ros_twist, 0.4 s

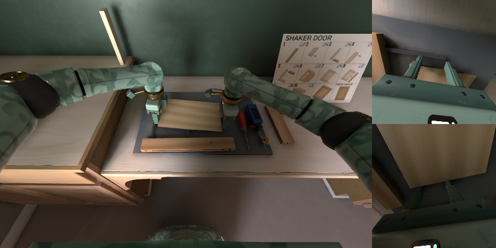R 565 -166 788, 0 0 -100, 100 -7 0, 55. L 585 124 798, 1 6 -100, 100 -8 1, 56. Base. Head 0 53. Camera 181 0 1270, 60 0 -80, 0 -100 0

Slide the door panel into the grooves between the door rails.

right_twist: {linear: {x: -0.007, y: 0.019, z: 0.039}, angular: {x: 0.00, y: 0.00, z: 0.00}}
right_gripper: {position: 0.056}
left_twist: {linear: {x: -0.008, y: 0.016, z: 0.011}, angular: {x: 0.00, y: 0.00, z: 0.00}}
left_gripper: {position: 0.056}
cmd_vel: {linear: {x: 0.000, y: 0.000}, angular: {z: 0.000}}
head: {pan: 0.00, tilt: 0.00}
